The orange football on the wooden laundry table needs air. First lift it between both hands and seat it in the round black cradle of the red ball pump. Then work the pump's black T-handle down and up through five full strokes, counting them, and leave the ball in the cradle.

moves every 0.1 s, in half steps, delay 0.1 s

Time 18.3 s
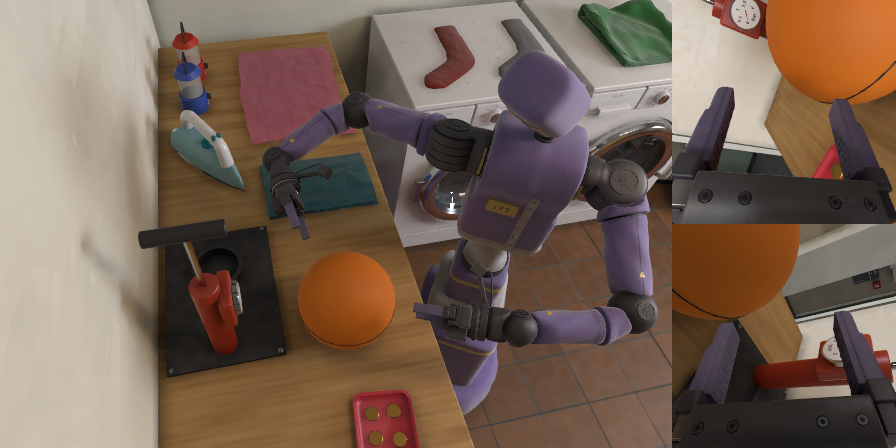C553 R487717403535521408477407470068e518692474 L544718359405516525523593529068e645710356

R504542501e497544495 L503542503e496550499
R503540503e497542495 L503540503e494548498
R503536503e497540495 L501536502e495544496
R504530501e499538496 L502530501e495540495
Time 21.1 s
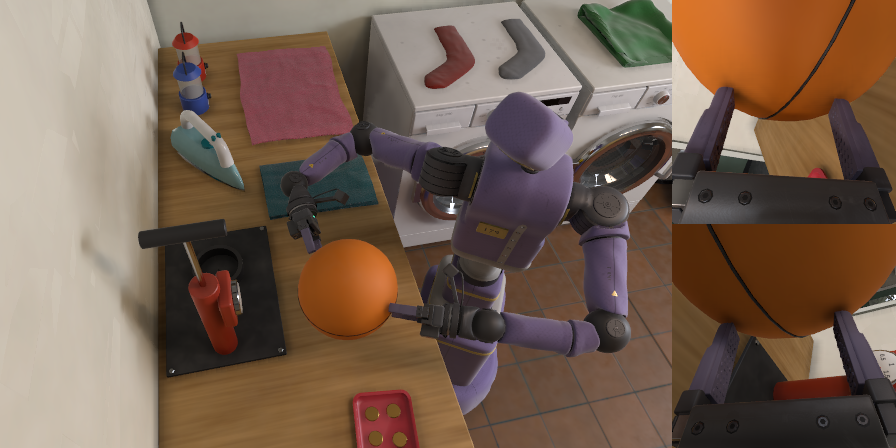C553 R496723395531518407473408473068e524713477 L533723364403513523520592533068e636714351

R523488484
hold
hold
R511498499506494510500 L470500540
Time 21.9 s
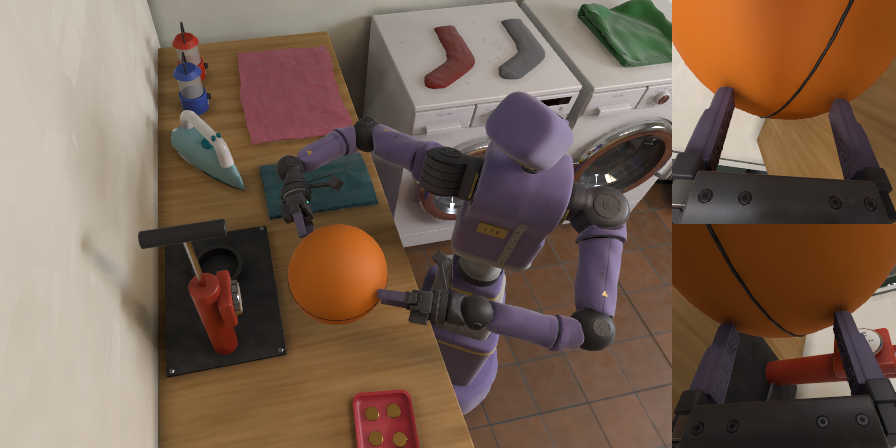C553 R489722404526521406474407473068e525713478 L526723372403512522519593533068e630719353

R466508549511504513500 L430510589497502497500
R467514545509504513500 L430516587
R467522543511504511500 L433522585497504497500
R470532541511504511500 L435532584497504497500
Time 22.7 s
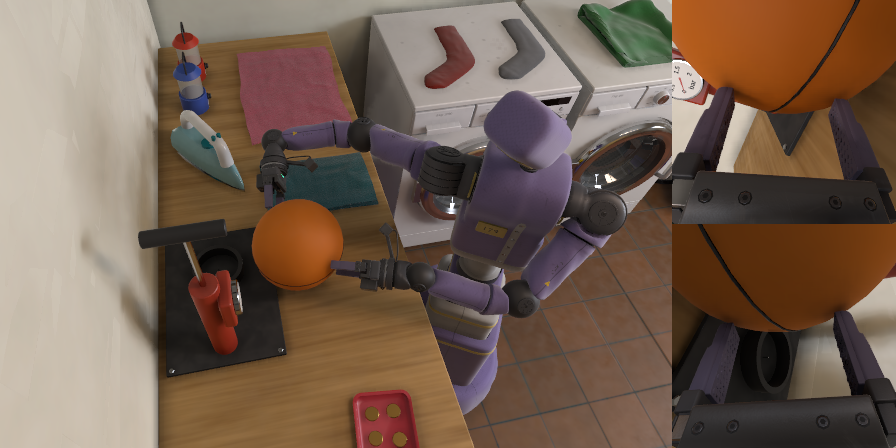C553 R469732429506530405477407470068e523712477 L504737395402512517517592536068e607737379

R510530488e491518481 L483522533495508496500
R512516487e488514482 L491510526
R509504490e486506482 L494498521
R506502493e484502481 L498498516
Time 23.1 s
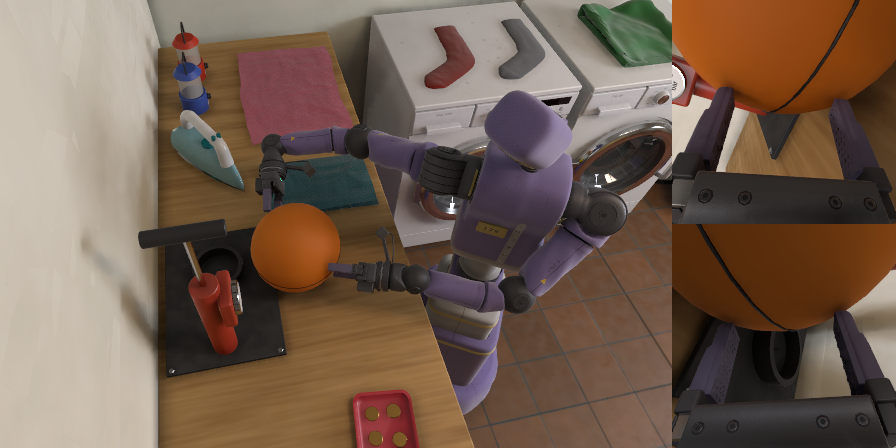C553 R468737431505530405478407470068e521715473 L503742397402511518517592536068e606739382

R502502494e484500481 L499500510
R501502496e486500484 L502500507
R500502500506496502500e488500484 L503502503
R499500502e487500486 L504502499
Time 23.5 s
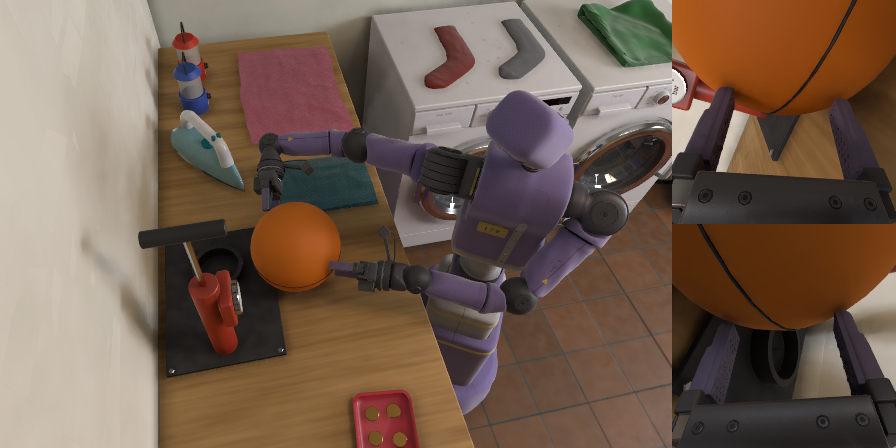C553 R467737431507531405480407469068e519716471 L504741398403512520518592534068e606737380

R497498503e486500484 L507502496
R491496510503498503500e481500470 L512500493
R492492512501500502500e477502464 L517494490
R502492507500500500500e484500477 L514494494
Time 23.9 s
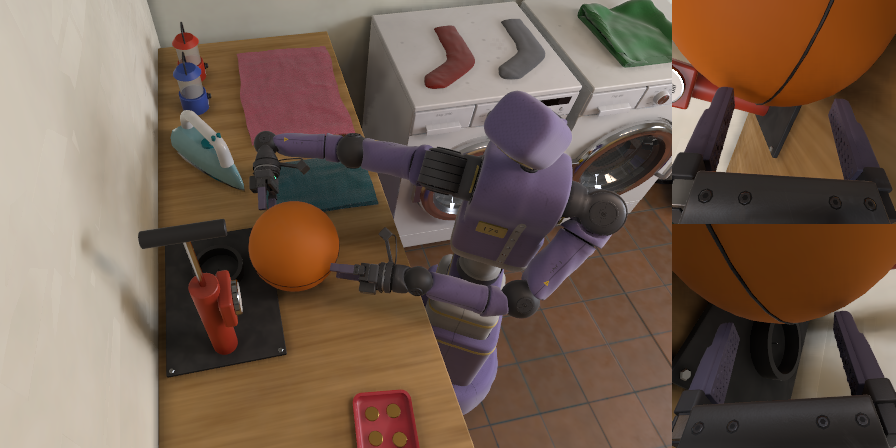C553 R464737433507532406481408467068e516716466 L505741396403514520520592533068e608738378

hold
hold
hold
hold
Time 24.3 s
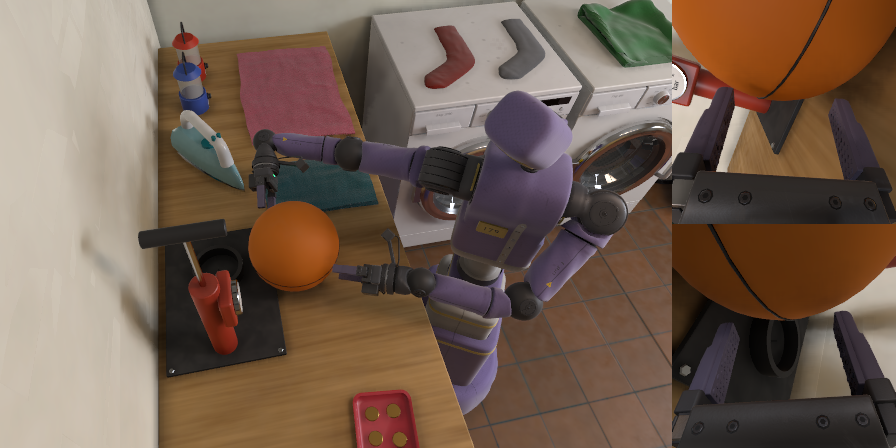C553 R464737433508532406481408467068e515716465 L506741396403514520520592533068e608737377

hold
L504498501
R507496498
L504498501
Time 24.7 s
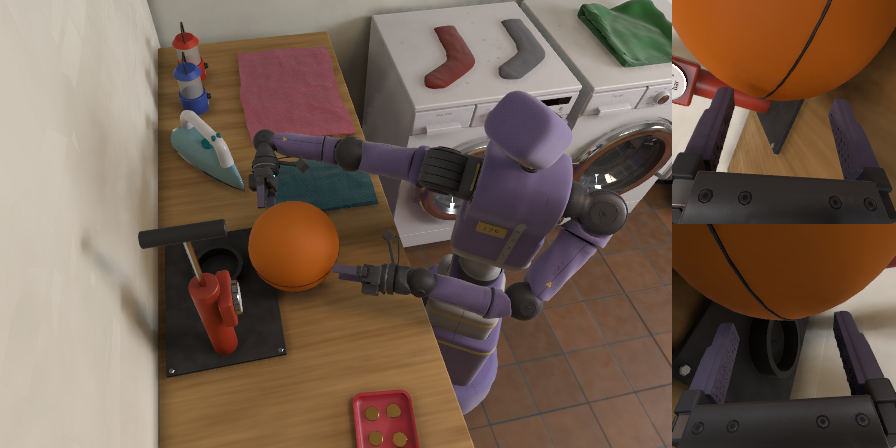C553 R464736433508532406481408467068e516716465 L506741395403514520520592533068e608737377

hold
hold
R518480509506498502500 L519496493
R530462519514494502500 L537492485499502502500
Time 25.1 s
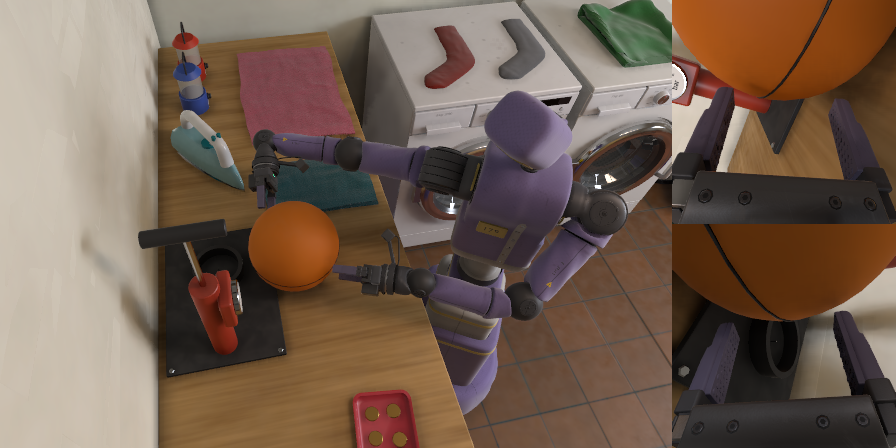C553 R465735434508534406481408465068e517717467 L507741395403514520520592533068e609738376

R548446522524492504500 L558488479499506502500
R562436517531492509500 L570486472500508500500
R569440507534492512500 L576486471500510500500
R572450495534492512500 L575486475500514500500
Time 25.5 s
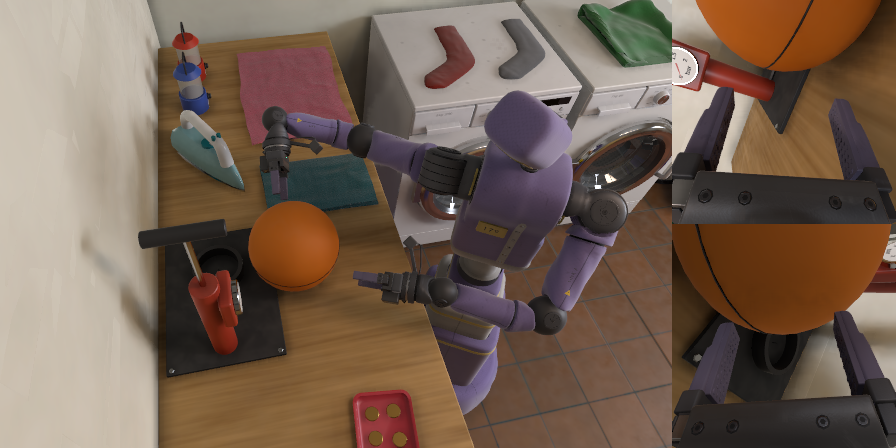C553 R477723437510555417489418444068e525714478 L521738389404513526521592532068e622736366

R573464483533490509500 L570484478500516500500
R574474473533488507500 L565484481500516500500
R573484468533488507500 L561486484500516500500
R570492465533488507500 L556488484500514500500
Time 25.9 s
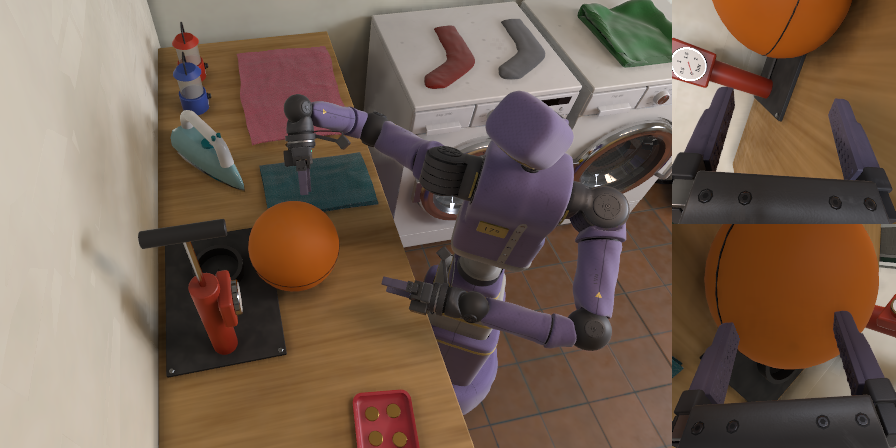C553 R492717431512575435499435424068e530711483 L536736384408513537525592529068e633719353

R565502466533488507500 L550488485500512500500e519418476
R561512467536490506500 L545490488500512500500e514434485
R552518469535492508500e487456496 L539492492500510500500e511444491
R546524469535494508500e483450493 L533492493500510500500e507456496
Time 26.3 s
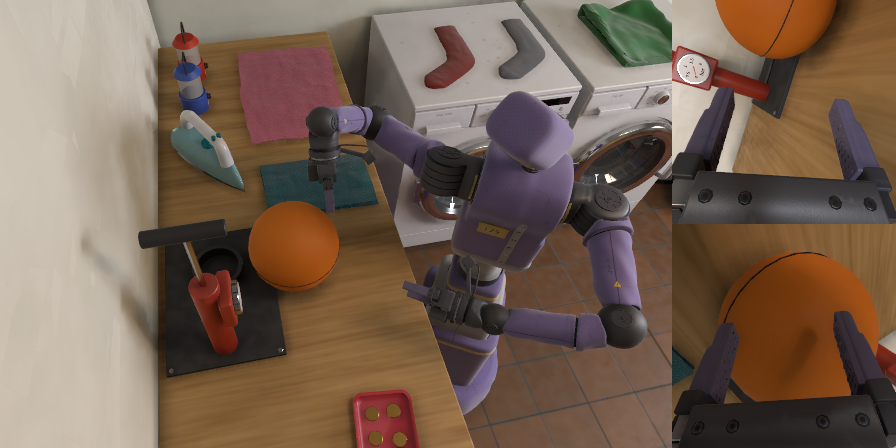C553 R505720424510591459508458409068e528704483 L545734381411513544527592527068e637704349

R541530472535496508500 L528492495500508500500e502466499
R532534474533498509500 L523494498500506500500e504476499
R526540474532500511500 L517496498500504500500
R521544477532500513500 L513496499500504500500
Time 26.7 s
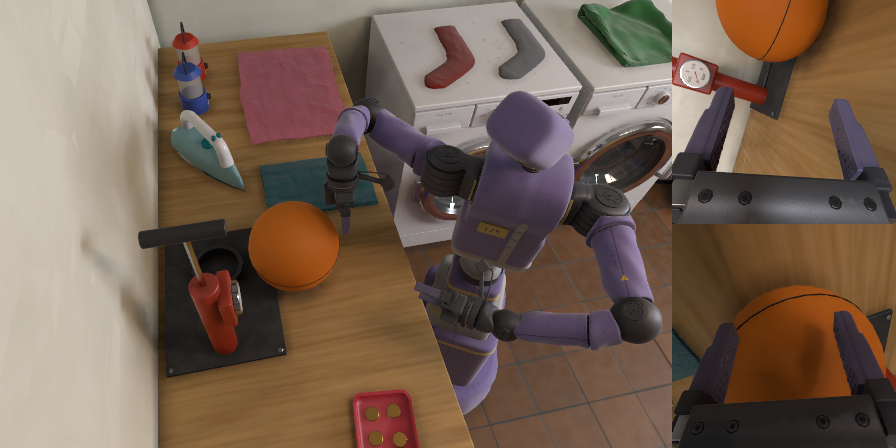C553 R511728417504599485511485402068e521697477 L550733380413513548528592526068e640699348

R513540483525502513500 L508498500
R508530488518502509500
R505514495509502505500
hold
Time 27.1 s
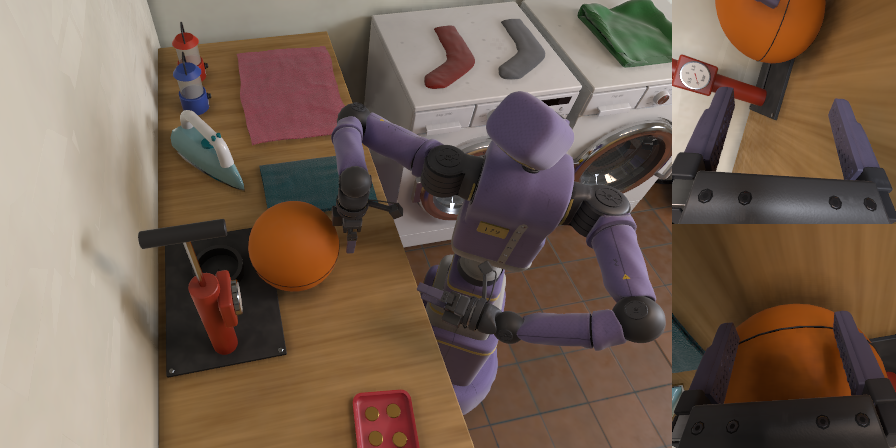C553 R513734414497600500511500401068e516695471 L551732379414513549529592526068e640698348

hold
hold
hold
hold
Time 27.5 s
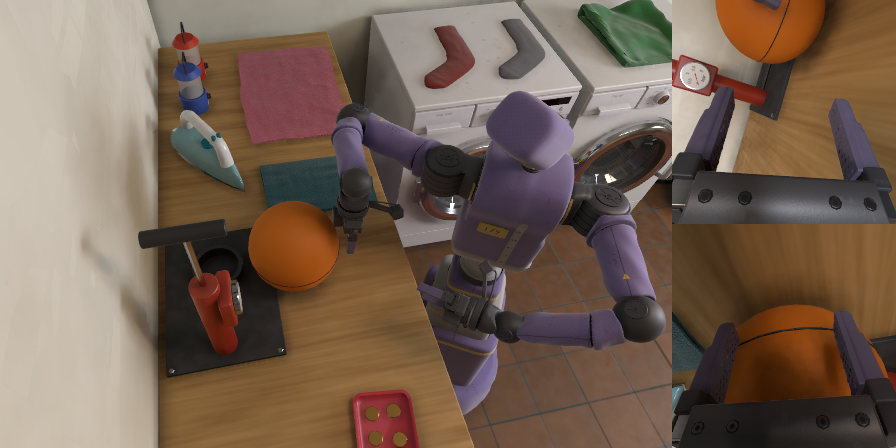C553 R513734415496600500510500401068e516695470 L551732380414513549529592526068e640698348

R500500500
R499500502
hold
R501498502
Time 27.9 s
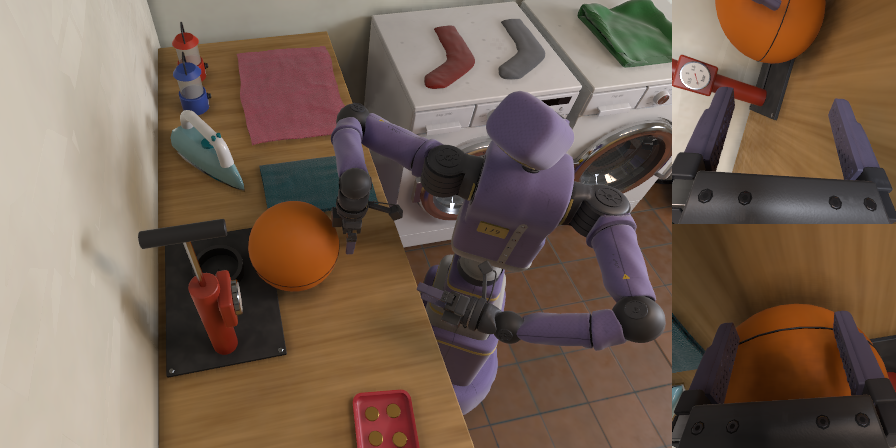C553 R513735414497600500510500401068e516695470 L551732380414513549529592526068e640698348

hold
hold
R492504500
R480506499
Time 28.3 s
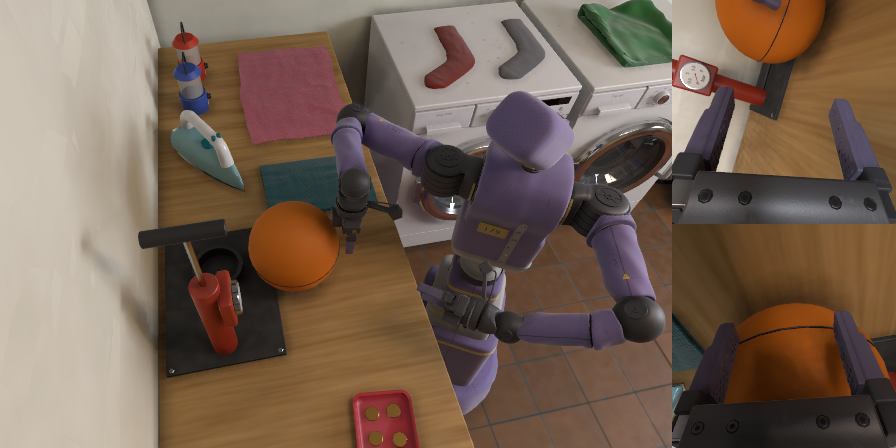C553 R511735414496600500510500401068e516695470 L551732380414513549529592526068e640698348

R479504500
R484500500
R484496500
R482496499
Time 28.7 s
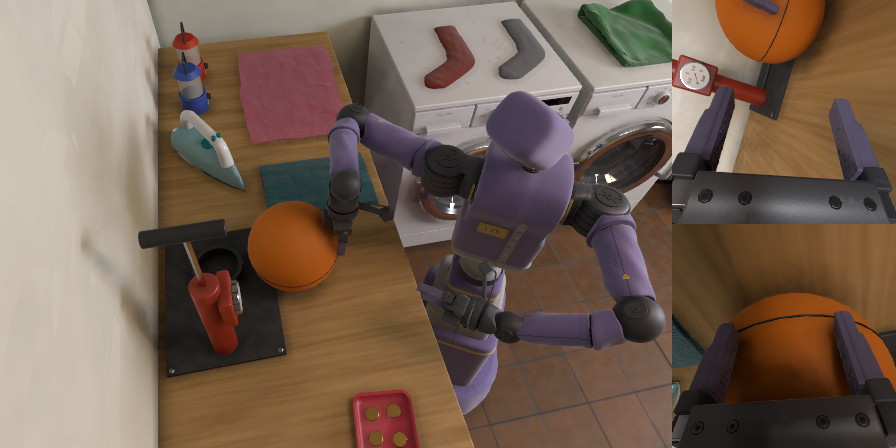C553 R507735414497600500510500401068e515695470 L551732380414513549529592526068e640698348

R478494498
R472490496
R462492496
R454496495499500504500
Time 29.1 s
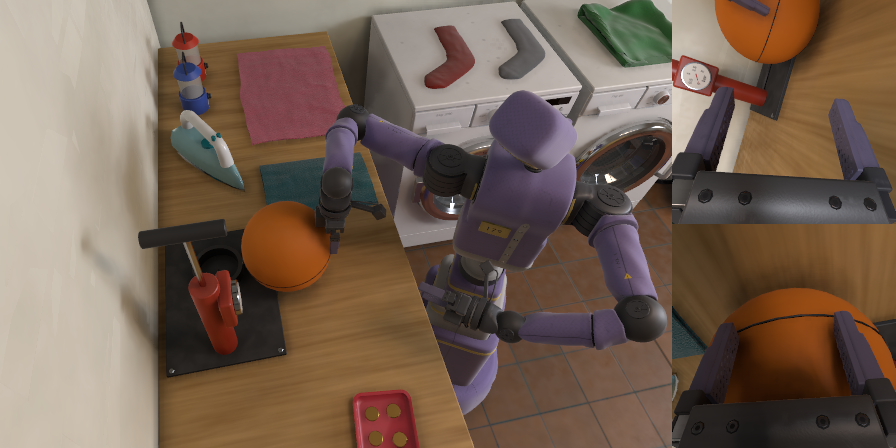C553 R501733413497600500510500401068e514695467 L552732380414513549529592526068e639698349

R454486495499500512500
R455472498499502520500
R457460498496502528500 L503498503
R455456498495500532500
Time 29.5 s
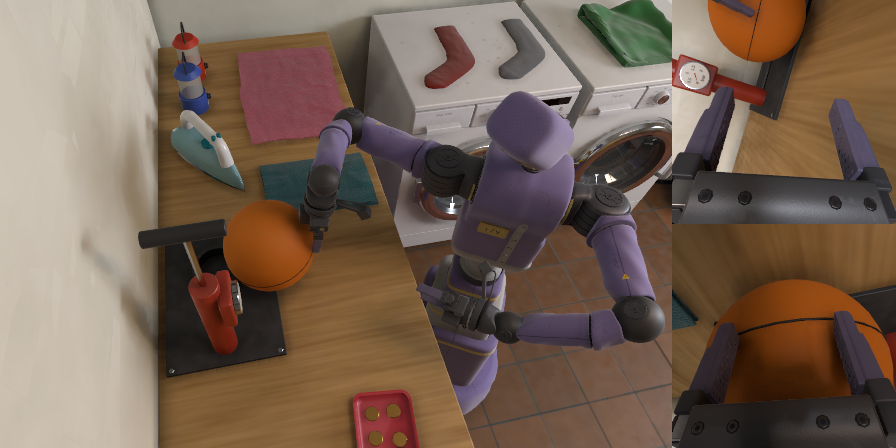C553 R493729412487599499509500400068e513695466 L551732379414513549529592526068e639698349

R451458497495500532500
R449458496497500532500e492508490
R449460496497500532500
R447462496497500534500
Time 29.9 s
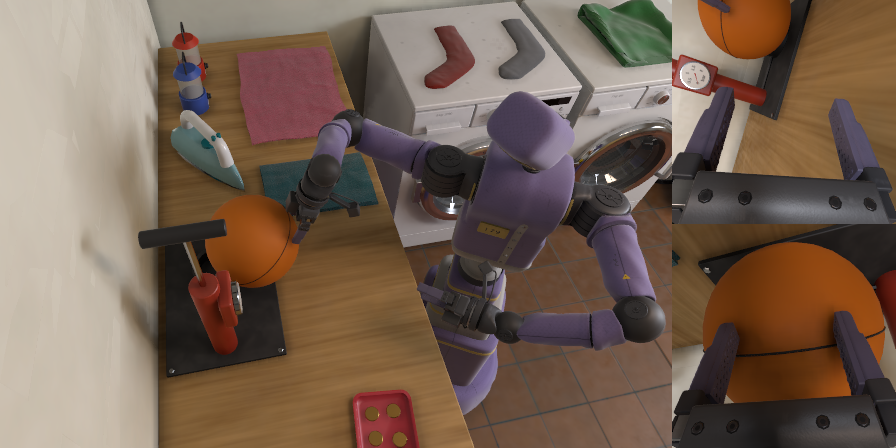C553 R481720411463593497510500400068e512695464 L551733379414513549529592526068e639698348

R447468498497500532500
R445470497496500528500
R445472497497500526500
R445472495497500526500
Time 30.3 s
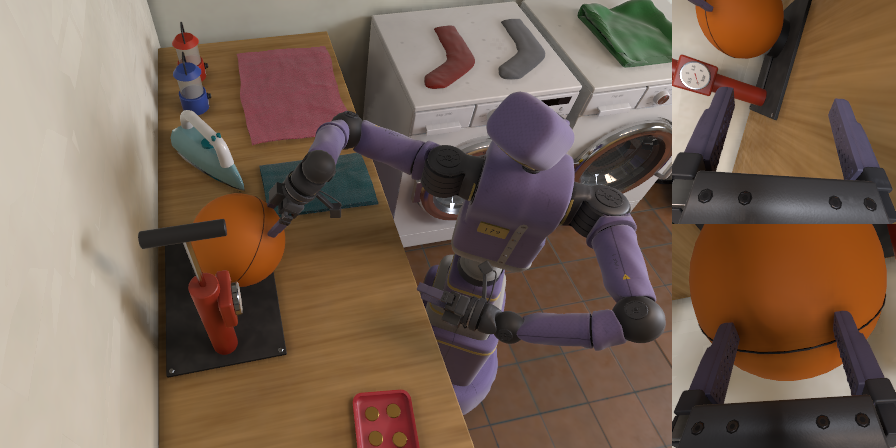C553 R469713410444582494510500400068e511695463 L551732379414513549529592526068e640698348

R445472495497500526500
R447470496496500528500
R447474496498500531500
R443482495497500532500
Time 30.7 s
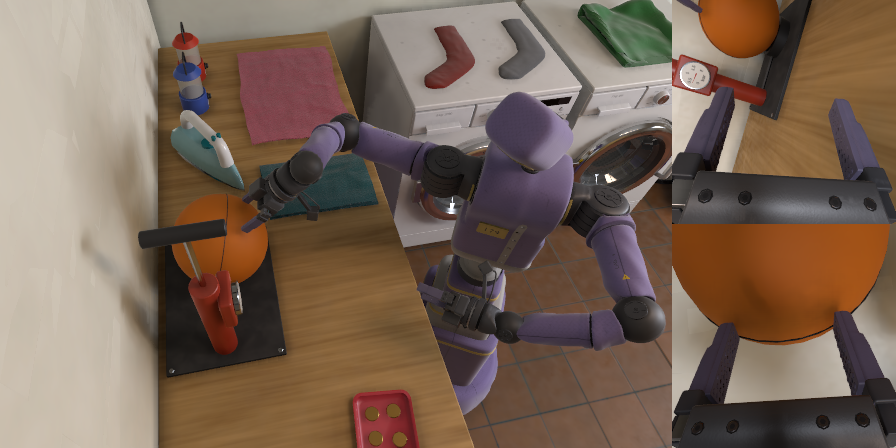C553 R454706409426567493509500400068e510695460 L551732379414513549529592526068e640698348

R441490494496500530500
R445494495497500526500
R466498497
R488498499
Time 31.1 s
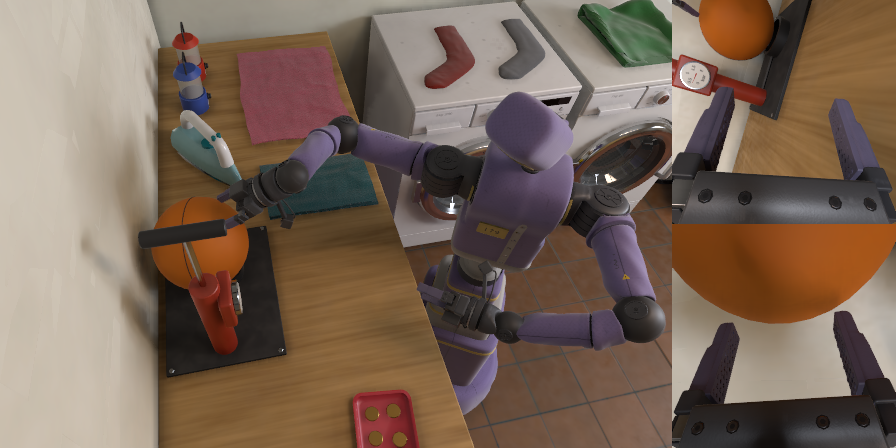C553 R442705407416554492509500400068e509695458 L551732379414513549529592526068e640698348

R499498502499500502500
hold
hold
hold
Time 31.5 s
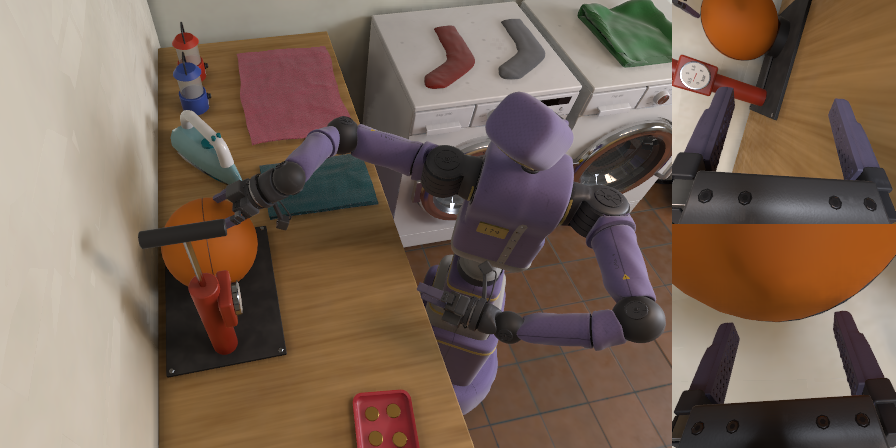C553 R442705408416553492509500400068e509695458 L551732379414513549529592526068e640698348

hold
hold
hold
hold
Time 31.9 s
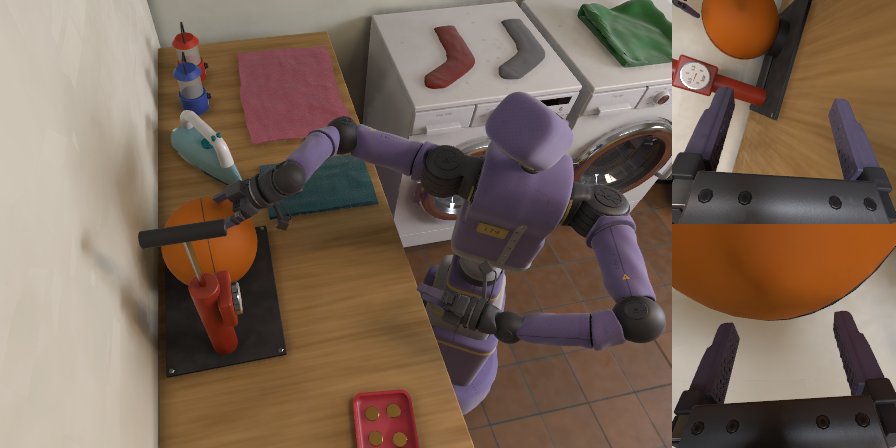C553 R442705408416553492509500400068e509695458 L551732379414513549529592526068e640698348

hold
R510484501493502502500
R517470498484504504500
R524458494476506506500
